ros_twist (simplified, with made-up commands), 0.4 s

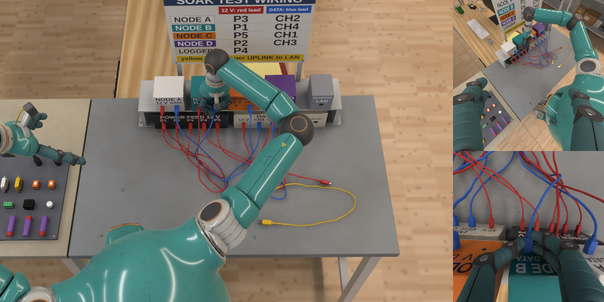R 465 -421 1009, 4 7 -100, 32 94 8, 7, tips 0 -13 145, 12 10 146, -12 12 147. L 294 29 1414, 19 -60 -78, -95 -30 0, 126, tips 0 75 145, 12 -74 147, -12 -74 147. Base. Camera -440 -32 2433, 45 -22 -86, -46 -89 -2

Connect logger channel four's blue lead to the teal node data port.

right_twist: {linear: {x: -0.032, y: 0.020, z: 0.059}, angular: {x: 0.00, y: 0.00, z: 0.08}}
right_gripper: {position: 0.028}
right_thumb: {thumb_x: 0.000, thumb_y: -0.048, thumb_z: 0.016}
right_index: {index_x: 0.000, index_y: 0.045, index_z: 0.011}
right_middle: {middle_x: 0.000, middle_y: 0.045, middle_z: 0.012}
left_twist: {linear: {x: 0.000, y: 0.000, z: 0.000}, angular: {x: 0.00, y: 0.00, z: 0.00}}
left_gripper: {position: 0.126}
left_thumb: {thumb_x: 0.000, thumb_y: 0.000, thumb_z: 0.000}
left_index: {index_x: 0.000, index_y: 0.000, index_z: 0.000}
left_middle: {middle_x: 0.000, middle_y: 0.000, middle_z: 0.000}
cmd_vel: {linear: {x: 0.000, y: 0.000}, angular: {z: 0.000}}
